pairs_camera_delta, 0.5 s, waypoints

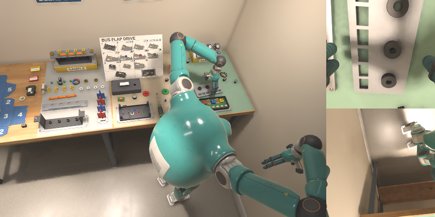R 563 269 1044, -8 55 83, -99 3 -12, 126, tips 0 -75 146, 12 74 147, -12 74 147. L 333 -165 1535, -9 55 83, -29 -81 51, 108, tips 0 63 145, 12 -62 147, -12 -62 147. Base. Camera 1217, 8 -55 -83

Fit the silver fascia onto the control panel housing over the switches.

R: position x=+0 y=+0 z=+0 | L: position x=-3 y=+20 z=+33 rotation rx=+0.3 ry=+0.2 rz=-0.1 grip=+1 thumb thumb_x=+0 thumb_y=+0 thumb_z=+0 index index_x=+0 index_y=-1 index_z=+0 middle middle_x=+0 middle_y=+0 middle_z=-1 | base forward=+0 left=+0 turn_left=+0.0
